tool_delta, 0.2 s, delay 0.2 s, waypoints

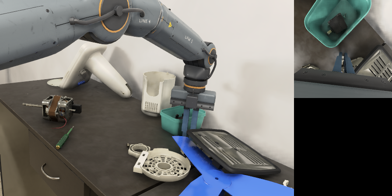R 160 396 807, 0 100 -1, 97 0 -25, 9. Camera 413, 3 31 95, 100 -8 0

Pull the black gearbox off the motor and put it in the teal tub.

R499493486500500500491
